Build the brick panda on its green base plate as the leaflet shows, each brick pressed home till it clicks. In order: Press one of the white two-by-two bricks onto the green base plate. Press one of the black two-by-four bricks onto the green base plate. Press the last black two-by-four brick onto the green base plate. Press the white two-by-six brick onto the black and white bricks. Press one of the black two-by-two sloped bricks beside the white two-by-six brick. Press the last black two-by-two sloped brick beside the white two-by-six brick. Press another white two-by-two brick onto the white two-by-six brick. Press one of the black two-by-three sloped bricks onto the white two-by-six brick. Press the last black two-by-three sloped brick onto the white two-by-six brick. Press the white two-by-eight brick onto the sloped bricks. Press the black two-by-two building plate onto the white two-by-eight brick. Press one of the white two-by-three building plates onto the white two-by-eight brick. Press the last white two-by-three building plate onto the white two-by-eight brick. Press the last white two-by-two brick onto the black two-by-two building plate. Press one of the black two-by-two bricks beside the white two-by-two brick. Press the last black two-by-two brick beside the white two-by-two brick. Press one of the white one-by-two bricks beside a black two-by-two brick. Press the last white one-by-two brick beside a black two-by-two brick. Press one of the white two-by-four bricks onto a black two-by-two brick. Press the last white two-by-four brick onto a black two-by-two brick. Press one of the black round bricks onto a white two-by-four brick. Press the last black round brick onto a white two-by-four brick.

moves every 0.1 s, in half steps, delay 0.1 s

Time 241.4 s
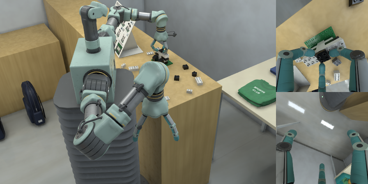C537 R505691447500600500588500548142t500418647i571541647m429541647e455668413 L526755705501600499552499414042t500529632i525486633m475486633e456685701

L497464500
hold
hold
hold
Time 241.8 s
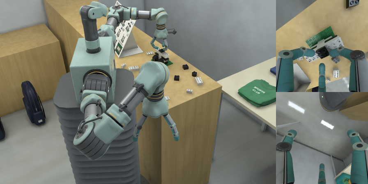C537 R505691447500600500588500548142t500418647i571541647m429541647e455668413 L526751705501600499552499414042t500529632i525486633m475486633e455685701

hold
Lt500491500i492504500m507504500
Lt500487500i489506500m511506500
Li489506500m511506500
Lt500491500i490506500m510506500
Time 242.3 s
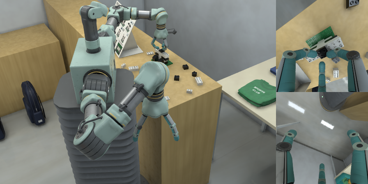C537 R505691447500600500588500548142t500418647i571541647m429541647e455668413 L526751705501600499552499414024t500519633i518490633m482490633e455685701

Lt500493500i495503500m505503500
Lt500499500i496502500m504502500
Lt500500499i499501499m501500499
Lt500499498i495503497m505503497
Lt500498500i499501499m501501499
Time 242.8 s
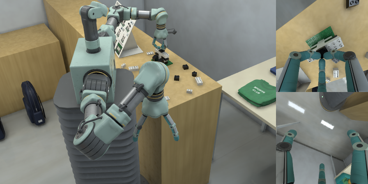C537 R505691447500600500588500548142t500418647i571541647m429541647e455668413 L526751705501600499552499414009t500513632i511494633m489494633e455685701

Lt500498499i496502498m503502498
L500498497t500496498i493504496m506504496
L501500494501500502500t500499501i501499501m499499501
L501502494i503498502
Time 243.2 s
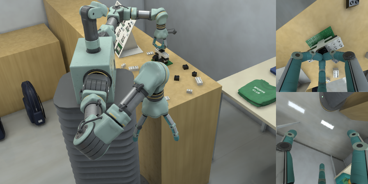C537 R505691447500600500588500548142t500418647i571541647m429541647e455668413 L526751705501600499552499414001t500510631i507497631m492497630e455685701

L499506496t500501502m498498502
L498512497501500502500
L494518499
L494520502500500503500
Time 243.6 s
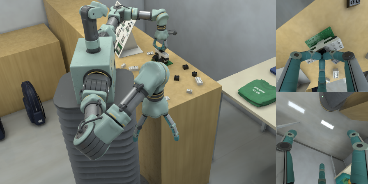C537 R505691447500600500588500548142t500418647i571541647m429541647e455668413 L527753704500600500552500414005t500510632i509495632m491495632e457684701

L494520502
L492522503
L492518503
L492518503t500502502i501499502
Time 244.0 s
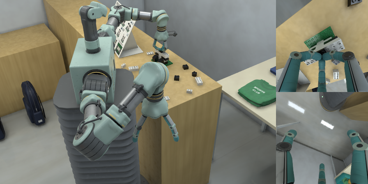C537 R505691446500600500588500548142t500418647i571541647m429541647e455668413 L526754704500600500552500414004t500510631i509495631m492495631e457684701

Lm498499502
L495510504i501499503m498499503
L497498502500500500500t500503503
L497488500i502498504m497499504
L497484500t500503503
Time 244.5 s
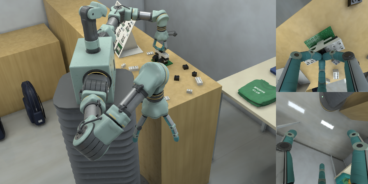C537 R505691447500600500588500548142t500418647i571541647m429541647e455668413 L526754704500600500552500414004t500510632i509495632m491495632e457684701

L497484500
Lt500499500i500500499m500500499
Lt500499498
Lm501500498
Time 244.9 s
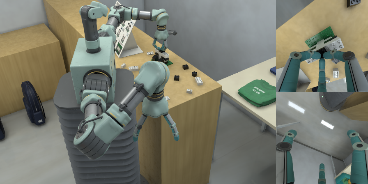C537 R505691447500600500588500548142t500418647i571541647m429541647e455668413 L526752705500600500552500414008t500512634i510494634m489494634e456684701

Lt500499499m501500499
hold
L499488488500494500500t500508500i507496499m493496500
L499470468500486500500t500517501i515492500m485492500
L499464437500476500500t500517501i514492500m486492500
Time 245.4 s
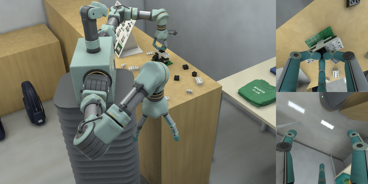C537 R505691447500600500588500548142t500418647i571541647m429541647e455668413 L526752704500600500552500415010t500513633i511493633m489494632e456684701

L496478406500466500500
L496498382500460500500
L496514372500456500500t500501499
L497520369500456500500
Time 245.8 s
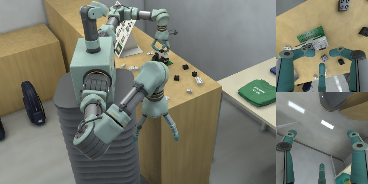C537 R505691447500600500588500548142t500418647i571541647m429541647e455668413 L526748691500600500566500425041t500529634i524486633m476486632e457684701

L498522371499454498500t500499499
L498522371497454500500e557482486
L496520372497454500500
L496520372497454500500
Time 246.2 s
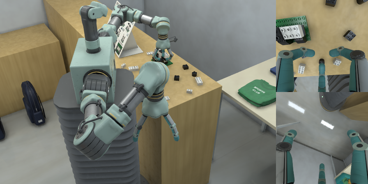C537 R505691447500600500588500548142t500418647i571541647m429541647e455668413 L527752669500600501583501445042t500529632i525485633m475486632e464682699

L496520372499454498500
L498522371499454498500
L496522372498454501500
L498522371498454501500
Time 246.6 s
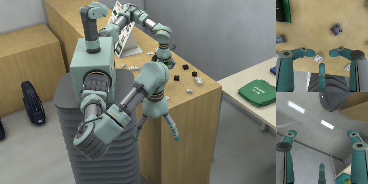C537 R505691447500600500588500548142t500418647i571541647m429541647e455668413 L526756647500600501595500469042t500529632i525485633m475486632e478680695

L496522372497454500500
L496522372499454498500
L495522370499454498500e607524420
L495522377499458498500e601528415
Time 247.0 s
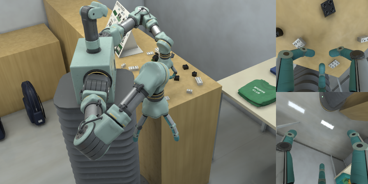C537 R505691447500600500588500548142t500418647i571541647m429541647e455668413 L526760625500600501600500495042t500529632i525485633m475486632e496683685

L496522389497462500500e589528416
L497526411498468501500
L498530435498474501500
L497528462500482500500
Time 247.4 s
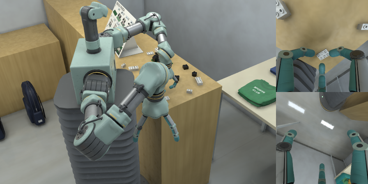C537 R505691447500600500588500548142t500418647i571541647m429541647e455668413 L526764605500600501598500518042t500529632i525485633m475486632e512687671

hold
L498504497
hold
hold
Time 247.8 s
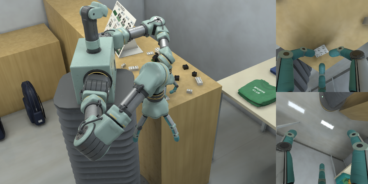C537 R505691447500600500588500548142t500418647i571541647m429541647e455668413 L526768600500600501597500526042t500529632i525485633m475486632e516691666

hold
hold
hold
L499500506
hold
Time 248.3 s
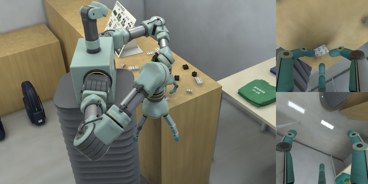C537 R505691447500600500588500548142t500418647i571541647m429541647e455668413 L526768600500600501597500526042t500529632i525485633m475486632e516691666

hold
hold
hold
L498506501
L498518501
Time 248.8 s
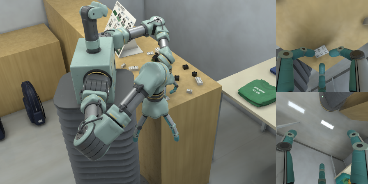C537 R505691447500600500588500548142t500418647i571541647m429541647e455668413 L526768600500600501597500526042t500529632i525485633m475486632e515691667

L497534502
L497542502
L497538502
L498526501
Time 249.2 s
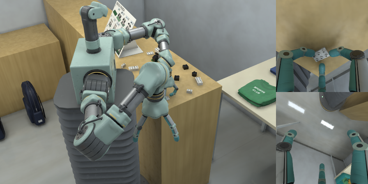C537 R505691447500600500588500548142t500418647i571541647m429541647e455668413 L526774600499600501597500526042t500529632i525485633m475486632e515694666

L498512501499500498500
hold
hold
hold
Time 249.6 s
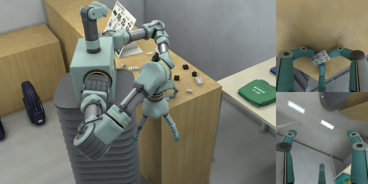C537 R505691447500600500588500548142t500418647i571541647m429541647e455668413 L526777600500600500597500526042t500529632i525485633m475486632e515697666

Lt500496500i496502500m503502500
Lt500495500i496503500m504502500
Lt500495500i496503500m504502500
Lt500497500i498501500m502501500
Lt500501500i498501499m502501499
